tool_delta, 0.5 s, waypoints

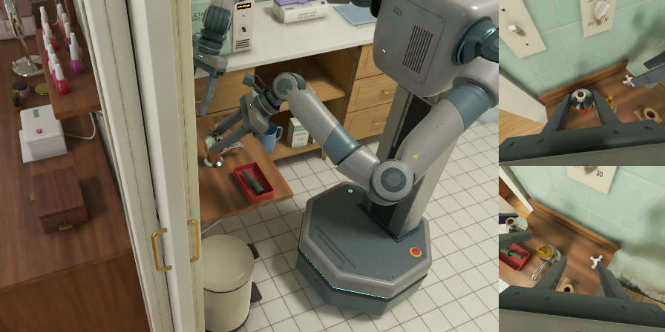R -129 864 1127, -27 90 -35, -72 6 69, 72. L -57 858 959, -73 68 -8, -11 1 99, 52. Camera 1858, 3 70 71, 100 -5 0

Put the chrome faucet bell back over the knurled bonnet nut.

R460565546511534474500 L515568487491500508490
